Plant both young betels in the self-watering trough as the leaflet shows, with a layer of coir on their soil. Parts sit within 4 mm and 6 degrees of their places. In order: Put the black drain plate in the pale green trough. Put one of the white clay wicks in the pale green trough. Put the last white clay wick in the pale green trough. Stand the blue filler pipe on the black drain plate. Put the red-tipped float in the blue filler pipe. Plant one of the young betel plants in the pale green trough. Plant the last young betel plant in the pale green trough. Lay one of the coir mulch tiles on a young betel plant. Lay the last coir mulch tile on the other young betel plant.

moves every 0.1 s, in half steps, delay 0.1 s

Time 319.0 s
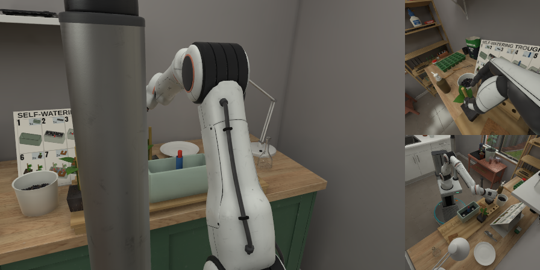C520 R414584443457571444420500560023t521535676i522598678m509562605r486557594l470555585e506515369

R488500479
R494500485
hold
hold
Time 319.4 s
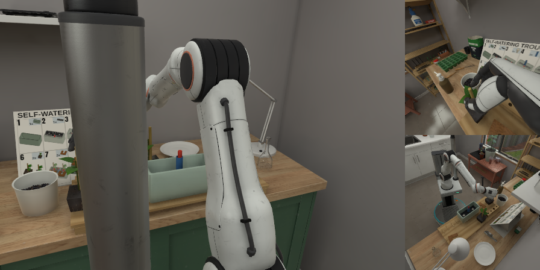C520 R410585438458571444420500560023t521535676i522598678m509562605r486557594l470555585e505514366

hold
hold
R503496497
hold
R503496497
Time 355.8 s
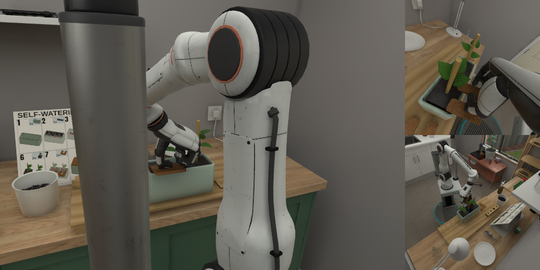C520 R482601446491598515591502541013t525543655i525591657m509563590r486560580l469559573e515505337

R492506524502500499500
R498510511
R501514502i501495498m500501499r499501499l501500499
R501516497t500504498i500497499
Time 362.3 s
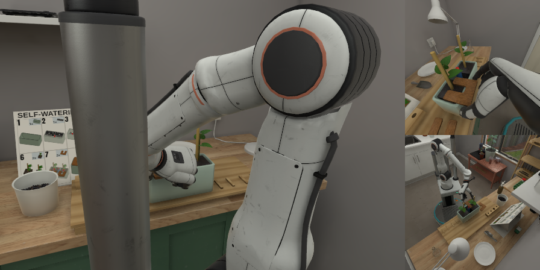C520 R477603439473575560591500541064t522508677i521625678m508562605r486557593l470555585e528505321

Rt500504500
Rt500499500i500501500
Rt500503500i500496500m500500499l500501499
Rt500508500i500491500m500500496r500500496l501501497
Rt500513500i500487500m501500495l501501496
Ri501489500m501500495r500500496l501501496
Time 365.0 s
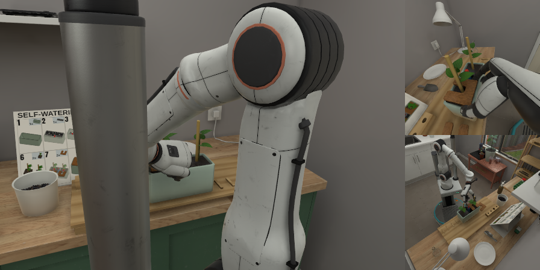C520 R473602449472572563592501540060t522512677i521622678m509564589r486561580l469559572e522504328

R502498499
hold
hold
hold
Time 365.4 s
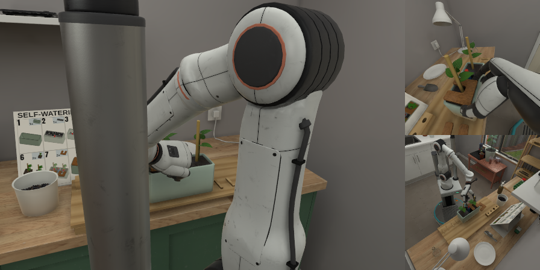C520 R473602449472572563592501540060t522512676i521622678m509564589r486561580l469559572e522504328

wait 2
Rt500510500i501489500
Rt500504500i500495500
Rt500499500i500501500
Rt500499500
Rt500499500i500502500
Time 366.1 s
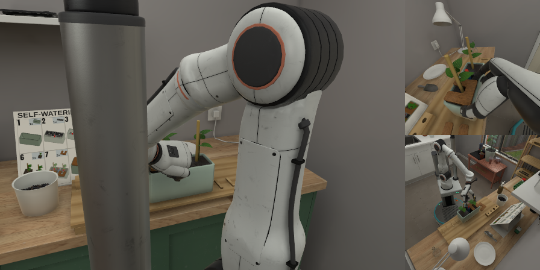C520 R473602449472573563592501540062t522510676i521623678m509564589r486561580l469559572e522504328

Rt500498500i500502500
Rt500495500i500504500m500500501r500500501l500500501
Rt499493500i500505500m500499507r500500504l500500504
Rt499495500i500503500m500497510r500499506l500498504
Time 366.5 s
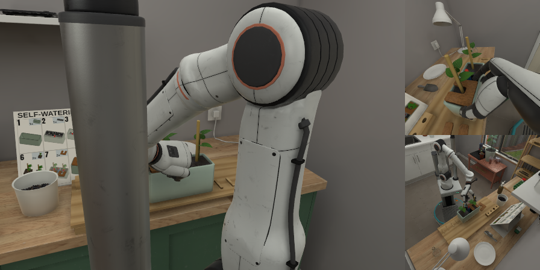C520 R473602449472572563592501540067t522507677i521627678m509564589r486561580l469559573e522504328

Rm500498511r500497510l501497508
Rm500500508l501498505
Rt500501500m500501506r500499503l500501504
Rt500501500r500500503l501500502
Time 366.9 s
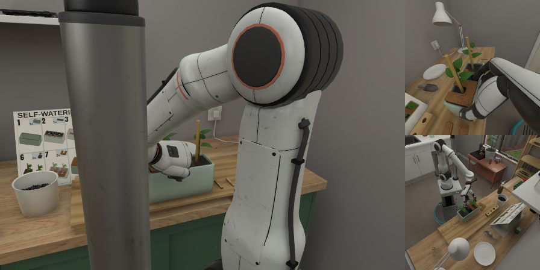C520 R473602449472572563592501540071t521503677i521629678m509561601r486558590l469556581e522504328

Rl501500502
Rm500500501
R502498499r500499502l500499502
R504486494r500499501
R508470486t500502500
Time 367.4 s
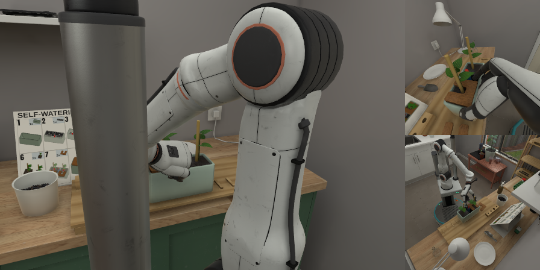C520 R473602449472573563592500540070t521504677i521629678m509562605r486558593l470556583e522504328

R509466467497506499500t500505500i500496500
R507470449497514499500t500506500i500495500l501500500
R489482447492528496500t500510500i500490500
R468498452488542496500t500512500i500489500
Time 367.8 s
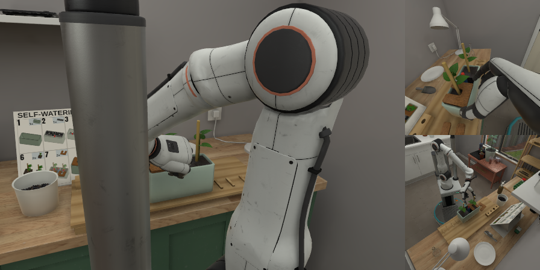C520 R474595442476573564594500535064t521508676i521625678m509562605r486557594l469556584e527505323

R452516462485550495500t500511497i500489498
R452528473484552497500t500509493i500489488
R453538489484552502500t500509485i502488480
R454548502482550504500t501507485i503490482
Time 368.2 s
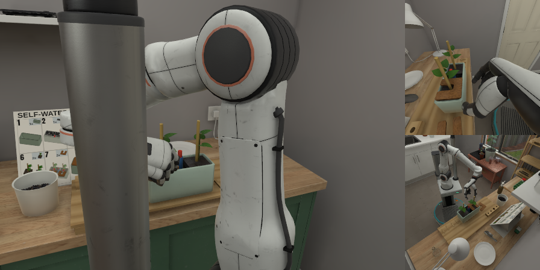C520 R467598433500580560600500500042t522522673i521610674m509562605r486557594l470556584e510505336

R455554510483550506500t500503492i501496491
R454558513484550508500t501506492i500496497
R458554518484550510500t501504495i500499499
R459554522487550511500t501509495i501493498m500500498r500500498l500500498
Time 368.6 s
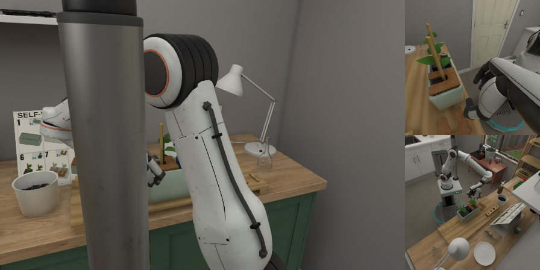C520 R457609433518587547593501462029t522530659i523600657m509562605r486557594l470556584e489514354

R458552526487550511500t500500499i500498500m499500500r499500500l500500501
R461550527490548512500t501501500m500500501r500500501l500500501
R467542527492542514500t501500500r500500501
R473534525494536513500
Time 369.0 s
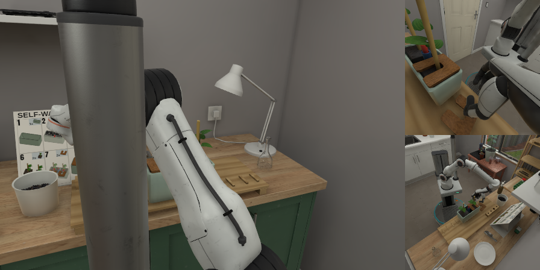C520 R448620437527592529571501430023t523535655i524596656m509562605r486557594l470556585e476530372

R483522517497524510500t500501500
R491514510498514507500
R495504504
hold
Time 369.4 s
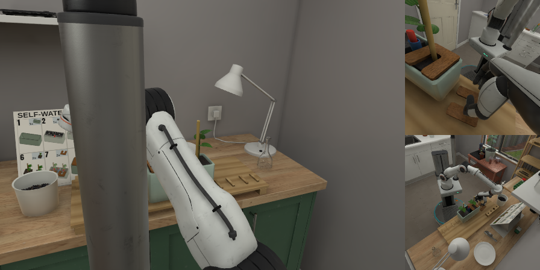C520 R444626441527594520556502417022t524536655i524597656m509562606r486557594l470556585e473539381

hold
R504498499
R504500499
R502514499
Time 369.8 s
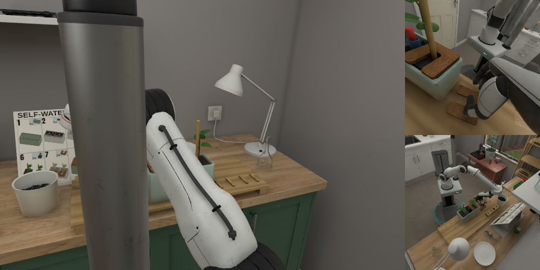C520 R443626441525595520555503416022t524536655i524597656m509562606r486557594l470556585e473540381

R502530499
R502536499
R503530501
R502518499
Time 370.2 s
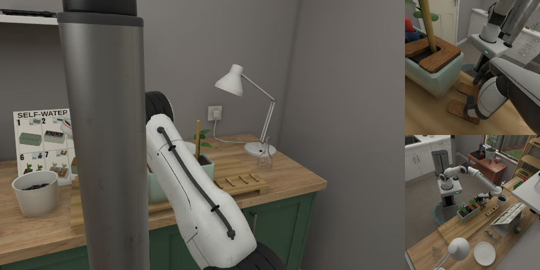C520 R443632441526595520555503416022t524536655i524597656m509562606r486557594l470556585e472541382

hold
hold
Rt499501501i500499500
Rt500504501i501495500
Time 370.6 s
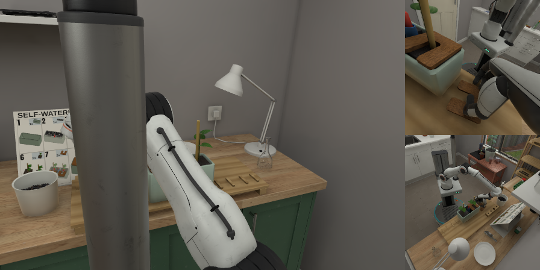C520 R443634442525595521555504417021t525537654i524597656m509562606r486557594l470556585e472542382

hold
Ri501495500
Rt499502500i499501500
Rt499502500
